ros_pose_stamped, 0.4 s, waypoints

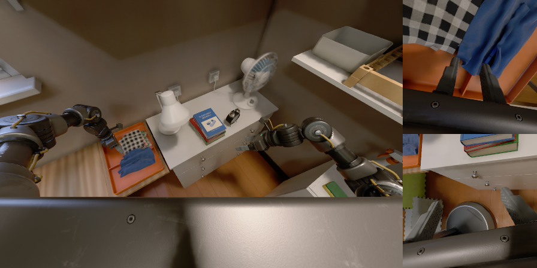R 433 -209 249, 23 60 -76, 69 -65 -30, 90. L 472 493 99, -17 -15 -97, -73 -64 23, 33. Base. Head 0 58. Camera 119 0 844, 53 0 -85, 0 -100 0
right_pose: {position: {x: 0.4330, y: -0.2089, z: 0.2493}, orientation: {x: -0.881, y: -0.327, z: -0.228, w: 0.257}}
right_gripper: {position: 0.0900}
left_pose: {position: {x: 0.4719, y: 0.4930, z: 0.0990}, orientation: {x: 0.904, y: -0.411, z: -0.047, w: 0.104}}
left_gripper: {position: 0.0330}
base: {forward: 0.0000, left: 0.0000, turn_left: 0.000}
head: {pan: 0.000, tilt: 1.014}

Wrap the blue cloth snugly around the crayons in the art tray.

right_pose: {position: {x: 0.4329, y: -0.2091, z: 0.2493}, orientation: {x: -0.881, y: -0.327, z: -0.228, w: 0.257}}
left_pose: {position: {x: 0.4594, y: 0.5246, z: 0.0723}, orientation: {x: 0.970, y: -0.193, z: -0.025, w: 0.143}}
base: {forward: 0.0001, left: 0.0000, turn_left: 0.000}
